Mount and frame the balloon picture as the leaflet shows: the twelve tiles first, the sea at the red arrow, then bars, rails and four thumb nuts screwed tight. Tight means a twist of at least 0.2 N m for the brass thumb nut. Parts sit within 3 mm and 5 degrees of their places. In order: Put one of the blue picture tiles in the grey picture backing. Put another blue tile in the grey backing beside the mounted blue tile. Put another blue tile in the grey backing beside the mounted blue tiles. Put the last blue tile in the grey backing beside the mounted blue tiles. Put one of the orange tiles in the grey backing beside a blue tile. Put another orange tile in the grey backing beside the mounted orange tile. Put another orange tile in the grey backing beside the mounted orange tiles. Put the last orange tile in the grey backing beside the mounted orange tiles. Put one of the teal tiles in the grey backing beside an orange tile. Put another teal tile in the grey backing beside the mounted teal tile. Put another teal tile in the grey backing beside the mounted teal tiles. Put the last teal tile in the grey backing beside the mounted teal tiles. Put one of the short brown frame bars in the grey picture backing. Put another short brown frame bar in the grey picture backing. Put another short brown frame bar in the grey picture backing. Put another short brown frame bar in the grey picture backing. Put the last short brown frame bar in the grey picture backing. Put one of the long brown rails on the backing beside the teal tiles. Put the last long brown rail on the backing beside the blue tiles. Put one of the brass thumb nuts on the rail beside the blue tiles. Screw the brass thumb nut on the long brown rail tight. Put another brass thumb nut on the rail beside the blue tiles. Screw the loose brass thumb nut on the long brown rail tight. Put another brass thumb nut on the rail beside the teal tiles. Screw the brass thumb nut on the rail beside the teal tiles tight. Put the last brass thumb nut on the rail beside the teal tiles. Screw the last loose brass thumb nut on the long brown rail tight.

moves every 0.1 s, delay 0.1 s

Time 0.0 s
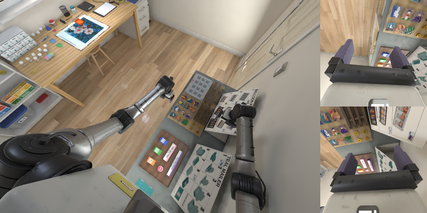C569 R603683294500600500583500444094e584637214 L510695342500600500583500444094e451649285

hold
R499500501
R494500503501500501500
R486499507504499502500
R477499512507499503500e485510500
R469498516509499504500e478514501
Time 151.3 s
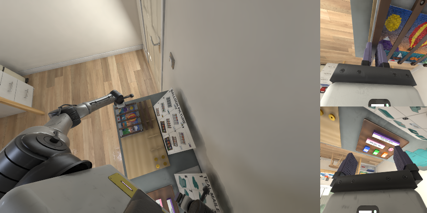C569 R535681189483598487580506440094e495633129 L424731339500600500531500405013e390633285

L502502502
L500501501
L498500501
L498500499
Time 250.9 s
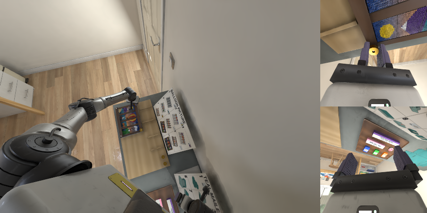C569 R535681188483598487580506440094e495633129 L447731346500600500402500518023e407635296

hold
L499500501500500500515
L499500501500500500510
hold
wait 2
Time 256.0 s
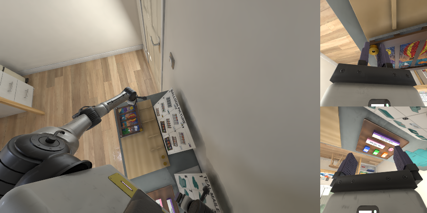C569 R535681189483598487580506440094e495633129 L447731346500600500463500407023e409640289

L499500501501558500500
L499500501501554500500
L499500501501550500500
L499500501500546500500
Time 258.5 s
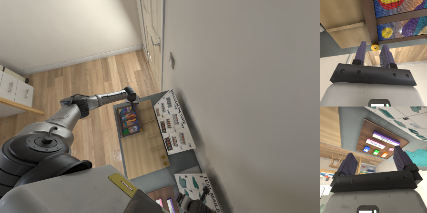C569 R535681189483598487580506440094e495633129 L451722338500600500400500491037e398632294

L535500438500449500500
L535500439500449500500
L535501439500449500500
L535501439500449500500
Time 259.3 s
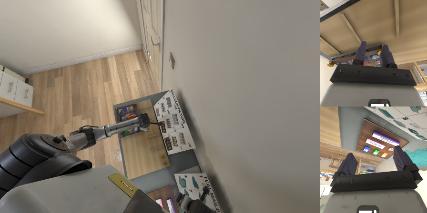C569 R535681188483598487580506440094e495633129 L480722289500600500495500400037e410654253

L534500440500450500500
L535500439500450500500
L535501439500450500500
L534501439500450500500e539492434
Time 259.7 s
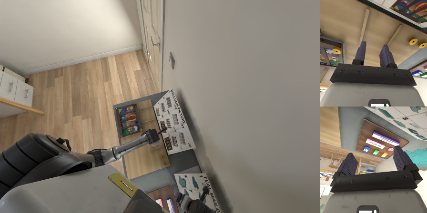C569 R535681189483598487580506440094e495633129 L495722264500600500562500421037e427656224

L531504444500454500500e535488446
L527511453500460500500e526491467
L520517466500471500500e515497492
L509521484501485500500e505503509
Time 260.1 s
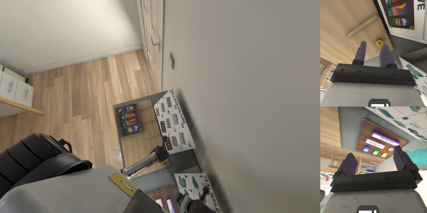C569 R535681188483598487580506440094e495633129 L508725243500600500596500472037e438653210

L502518496
L500510501
L500503500
hold
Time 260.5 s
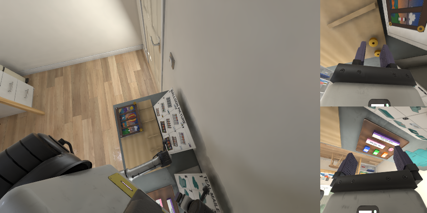C569 R535681188483598487580506440094e495633129 L509731240500600500598500479037e439654212

hold
hold
L500505501
L499511501
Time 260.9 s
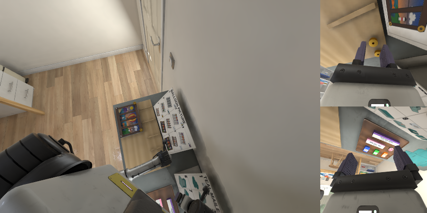C569 R535681188483598487580506440094e495633129 L509732240500600500598500479037e439654212

L499516501
L500516500
L501514500
L500510500
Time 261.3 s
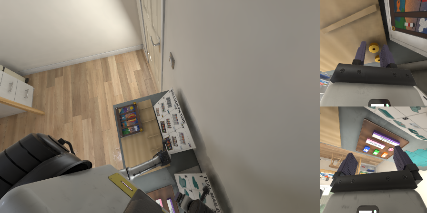C569 R535681189483598487580506440094e495633129 L509738240500600500598500479037e441654215

L500505500
hold
hold
L500500500
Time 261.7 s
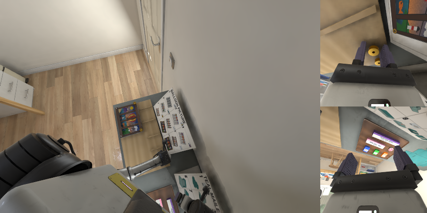C569 R535681189483598487580506440094e495633129 L509739240500600500598500479037e441654215

hold
hold
hold
L499500500
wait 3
L500500500499500500463
hold
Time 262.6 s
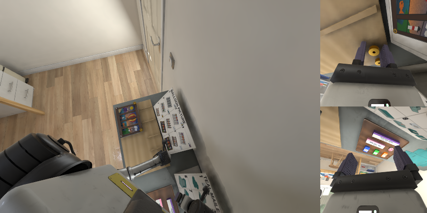C569 R535681188483598487580506440094e495633129 L508739240500600500598500479037e441654215

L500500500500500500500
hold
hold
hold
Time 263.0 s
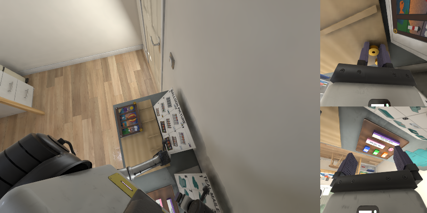C569 R535681189483598487580506440094e495633129 L508739240500600500598500479024e441654215

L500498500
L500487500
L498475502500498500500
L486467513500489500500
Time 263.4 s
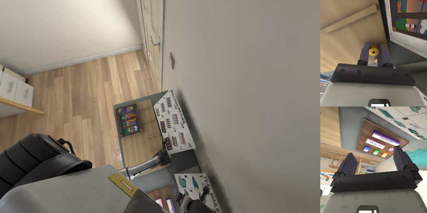C569 R535681189483598487580506440094e495633129 L508734240500600500598500480024e439654213

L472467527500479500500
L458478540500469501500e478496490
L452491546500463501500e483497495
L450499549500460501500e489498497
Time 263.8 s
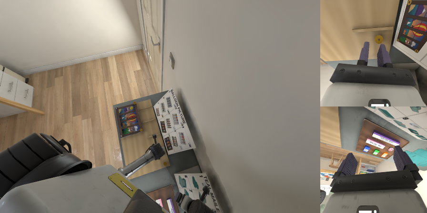C569 R535681189483598487580506440094e495633129 L494725254500600499598500519022e431652209

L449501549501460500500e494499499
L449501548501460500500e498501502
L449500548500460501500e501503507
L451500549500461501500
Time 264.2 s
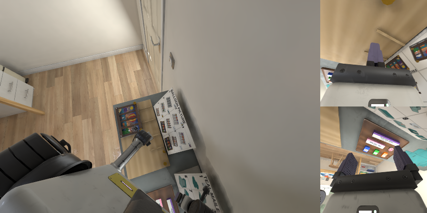C569 R535681188483598487580506440094e495633129 L472725274500600499572500569000e430652209

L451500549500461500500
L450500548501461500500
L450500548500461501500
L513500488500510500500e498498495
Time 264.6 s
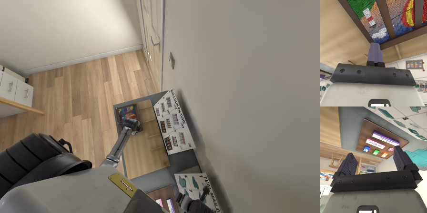C569 R535681188483598487580506440094e495633129 L451725293500600499524501597000e433655218

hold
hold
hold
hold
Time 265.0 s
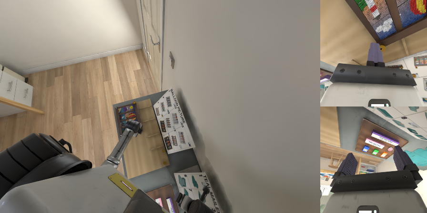C569 R535681189483598487580506440094e495633129 L459725286500600500545500589000e431654214

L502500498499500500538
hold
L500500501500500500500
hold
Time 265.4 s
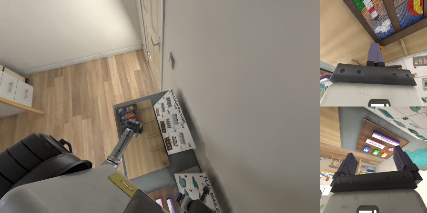C569 R535681189483598487580506440094e495633129 L460725286500600499545501589003e432654214

hold
L500500499
hold
hold
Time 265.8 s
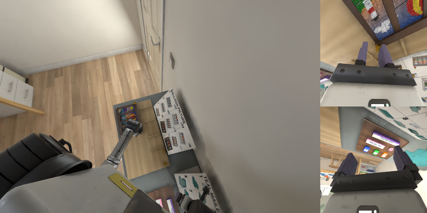C569 R535681189483598487580506440094e495633129 L460725286501600499545501589038e432654213

hold
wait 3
L508500493500510500504
L517500486500521500500
L529500476500534500500
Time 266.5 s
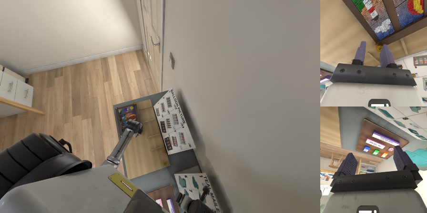C569 R535681189483598487580506440094e495633129 L462725284500600499553501585038e430653213

L537499469500543500500
L542499464500550500500e484500505
L543500462500552499500e486502511
L543500463500552499500e491504516
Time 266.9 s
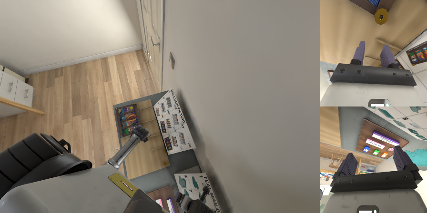C569 R535681188483598487580506440094e495633129 L477725271500600499593501538042e425654215

L544500463500552499500
L545500463500552500503
L543500464500551500500
L539502468500546500500
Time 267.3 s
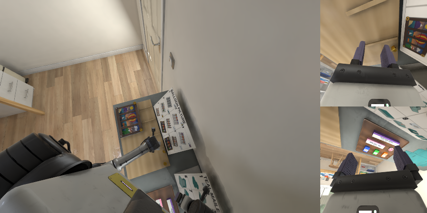C569 R535681189483598487580506440094e495633129 L496725256499600500594501465042e426656222

L532505474500538499500
L521510484499524499494
L509514493499511499500
L502511498
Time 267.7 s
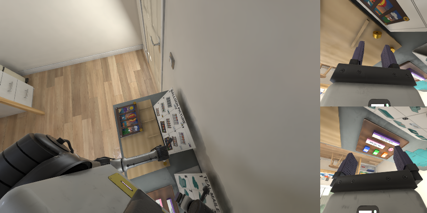C569 R535681188483598487580506440094e495633129 L507728247500600500568500427045e431657228

L501504500500500500504
hold
hold
hold
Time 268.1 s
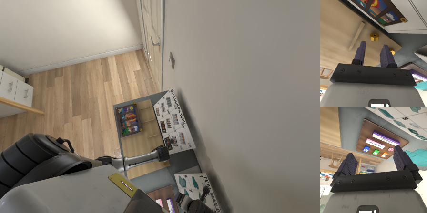C569 R535681189483598487580506440094e495633129 L507730247500600500567500426039e432657228

hold
hold
L501500500500494500500
L502500500500489500500
L502500500500488500500
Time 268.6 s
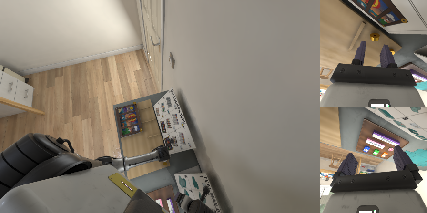C569 R535681189483598487580506440094e495633129 L507730247500600500571500430039e433657226

L502501500500490500500
L501501500500494500500
hold
hold
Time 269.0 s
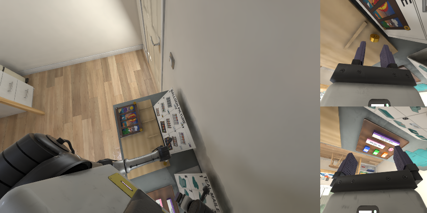C569 R535681188483598487580506440094e495633129 L508730247500600500579500438039e434657225

L500506500
L500512500500501500500
L500515500500502500500
L500515500
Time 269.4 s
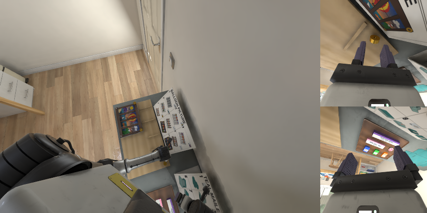C569 R535681188483598487580506440094e495633129 L508733247500600500578500438039e435657226

L500514500
L500511500
hold
L500502500
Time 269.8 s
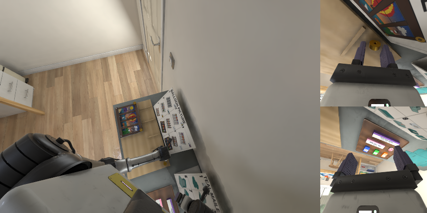C569 R535681189483598487580506440094e495633129 L508738247500600500578500437039e437657227

hold
hold
L500499500500500500461
hold
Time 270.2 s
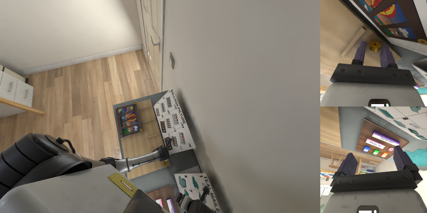C569 R535681188483598487580506440094e495633129 L508738247500600500578500437039e437657227

L500500500
hold
hold
hold
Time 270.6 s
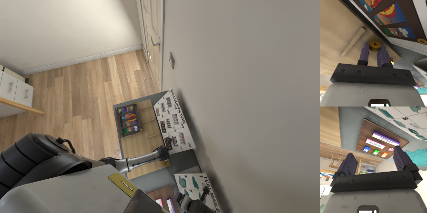C569 R535681189483598487580506440094e495633129 L508738247500600500578500437023e437657227

L500498500
L500488500
L497476500500503500500
L484469500500516500500e470499507
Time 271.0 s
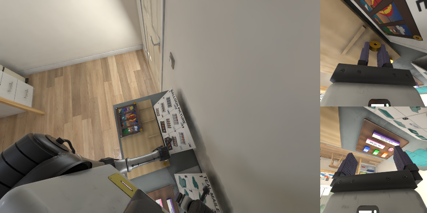C569 R535681188483598487580506440094e495633129 L508733247500600500577500436023e435657226

L468469500500532500500e454498520
L453480500500545500500e443495532
L447492499500552500500e442491540
L445499499500555501500e445487546
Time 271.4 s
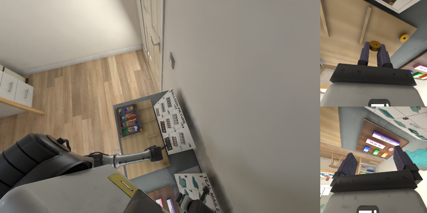C569 R535681188483598487580506440094e495633129 L492725246501600500530500405023e414655237

L445500500500555501500
L445502500499555500500
L447506500499553500500
L458517500500542500500
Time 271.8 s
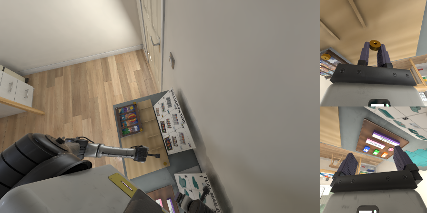C569 R535681189483598487580506440094e495633129 L469726246500600500455500411023e395647255

L472528499500529500500
L486529499500515500500
L495523500
L500512500
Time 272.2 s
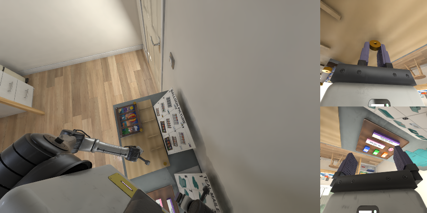C569 R535681189483598487580506440094e495633129 L462736245501600500432500426023e394646259

L501504500500500500500
hold
hold
hold
L500501500
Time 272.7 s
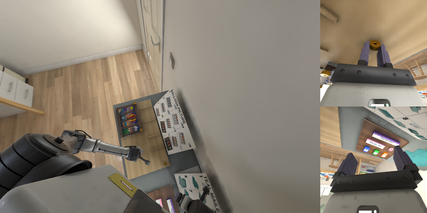C569 R535681188483598487580506440094e495633129 L462737245501600500432500427023e395646259

L499503500
L500503500
L500503500
L500500500
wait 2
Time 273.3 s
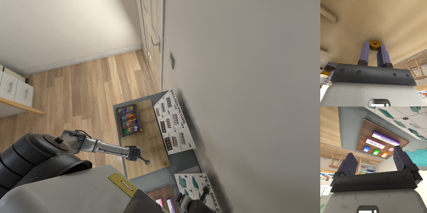C569 R535681188483598487580506440094e495633129 L462738245501600500432500426023e395646259

hold
hold
hold
L500500500500500500517
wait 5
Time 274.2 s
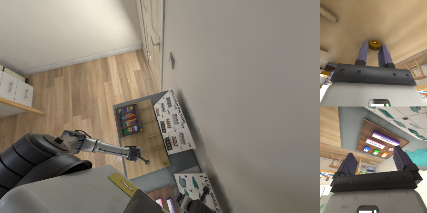C569 R535681189483598487580506440094e495633129 L462738245501600500432500426039e395646259

hold
hold
L500494500500498501500
L500483499500496501500
L501478499500485500500
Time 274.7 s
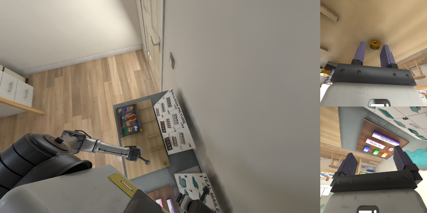C569 R535681188483598487580506440094e495633129 L462735245500600500434500425040e394646259

L501483498500467500500
L503491497500452500500
L504497496500447500500
L503499497500446500500
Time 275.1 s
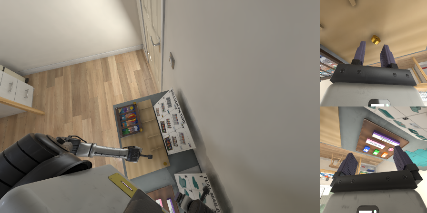C569 R535681188483598487580506440094e495633129 L463730244500600500487500401040e391646247

L502500498500446500500
L502500497500446500500
L503501497501446500500
L503500497501446500500
